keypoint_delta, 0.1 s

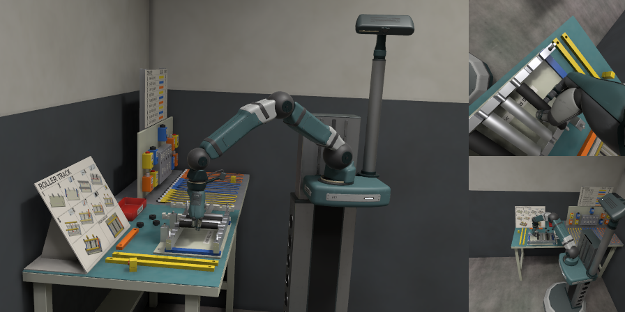R -101 558 1609, 0 81 58, -8 58 -81, 8, tips 15 31 124, 15 63 125, 7 45 63. Base. Camera 628, 1 19 98, 100 -4 0

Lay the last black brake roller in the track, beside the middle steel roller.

R500507500499505493500496507t501515495i502486495m500500500 B500500500
